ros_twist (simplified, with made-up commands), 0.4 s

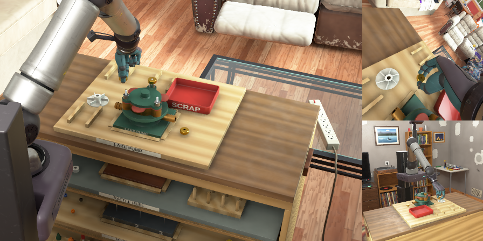R 633 -146 88, -11 0 -99, 99 12 -11, 19, tips 14 31 124, 24 65 125, 6 64 125, -10 43 56, -22 42 51. Camera -941 -430 1107, 80 5 -60, 9 -100 3

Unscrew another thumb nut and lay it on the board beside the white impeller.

twist: {linear: {x: 0.015, y: 0.005, z: -0.097}, angular: {x: 0.01, y: -0.02, z: -1.06}}
gripper: {position: 0.004}
thumb: {thumb_x: 0.000, thumb_y: 0.000, thumb_z: 0.000}
index: {index_x: 0.000, index_y: 0.000, index_z: 0.000}
middle: {middle_x: 0.000, middle_y: 0.000, middle_z: 0.000}
ring: {ring_x: 0.000, ring_y: 0.000, ring_z: 0.000}
little: {little_x: 0.000, little_y: 0.000, little_z: 0.000}
